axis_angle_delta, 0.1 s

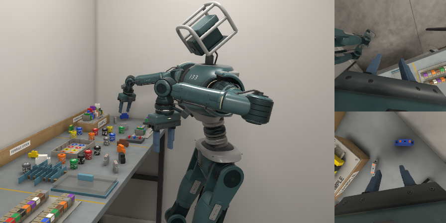R 317 -689 961, 15 -22 -96, -88 -48 -2, 50. L 327 370 1080, -1 0 -100, 90 43 -1, 50. Base. Camera 611 1418 1457, -26 -94 -23, -97 26 4

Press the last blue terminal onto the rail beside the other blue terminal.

right position: -0.3 -5.8 0.0; rotation: -0.03 0.04 -1.00 10.0
left position: 0.0 0.0 0.0
base: 0.0 0.0 0.0
